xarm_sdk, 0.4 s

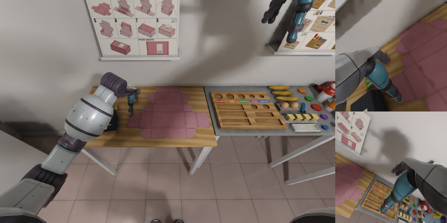R 590 -338 556, 0 0 -100, 100 0 0, 119, tips 21 -14 152, 30 130 154, 6 130 155. L 664 208 97, -14 0 -99, -99 0 14, 119, tips 22 14 152, 30 -130 154, 6 -130 154. Base. Head 0 52. Camera 133 0 718, 62 0 -79, 0 -100 0
right.set_servo_cartesian([590.4, -338.1, 555.7, 180.0, 0.0, 89.9])
right.set_gripper_position(850)
right.move_thumb(21.3, -13.6, 151.9)
right.move_index(30.0, 129.6, 153.6)
right.move_middle(5.7, 130.3, 154.5)
left.set_servo_cartesian([664.4, 207.5, 97.0, 171.7, -0.2, -90.0])
left.set_gripper_position(850)
left.move_thumb(21.5, 13.6, 151.9)
left.move_index(29.9, -129.6, 153.6)
left.move_middle(5.8, -130.1, 154.5)
base.move(0.0, 0.0, 0.0)
head.move(0.0, 52.0)

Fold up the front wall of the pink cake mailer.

right.set_servo_cartesian([589.1, -360.7, 548.8, 180.0, -1.3, 88.3])
left.set_servo_cartesian([664.5, 207.2, 97.5, 171.7, -0.2, -90.0])
base.move(0.1, 0.1, 0.0)
head.move(-0.1, 52.0)
